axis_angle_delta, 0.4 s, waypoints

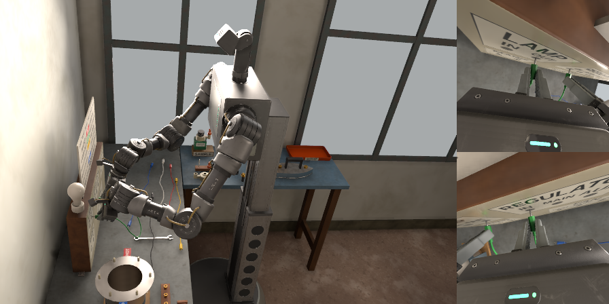R 584 84 211, 46 12 -88, 0 -99 -14, 12. L 585 199 209, 45 -36 -82, 0 -92 40, 12. Base. Camera 401 1463 1317, -20 -83 -52, -98 16 12

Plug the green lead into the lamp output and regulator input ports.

right position: 1.6 0.0 -0.1; rotation: -0.26 -0.96 0.04 0.4; gripper: 0.0
left position: 1.6 0.0 0.0; rotation: -0.08 -0.96 -0.25 0.5; gripper: 0.0
base: 0.0 0.0 0.0
